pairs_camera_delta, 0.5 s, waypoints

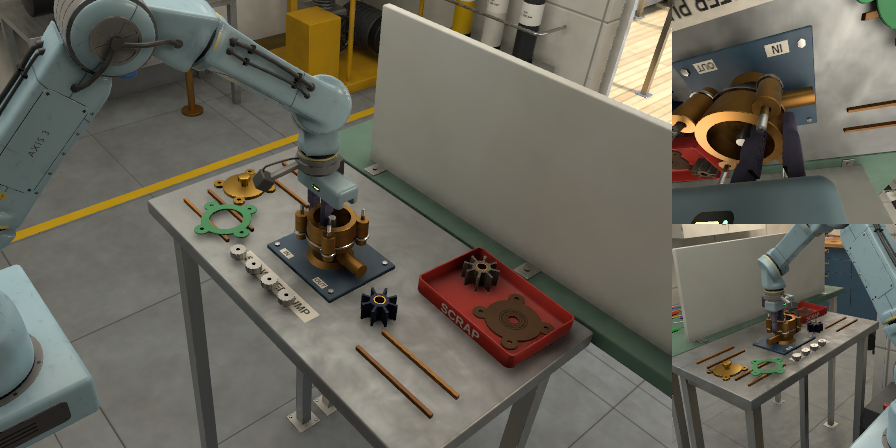R -32 -20 1094, -4 79 61, -63 -49 60, 19. Base. Camera 717, 4 -80 -60

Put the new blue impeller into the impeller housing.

position x=+4 y=-31 z=-28 rotation rx=-0.2 ry=+0.8 rz=+0.6 grip=+5 | base forward=+0 left=+0 turn_left=+0.0
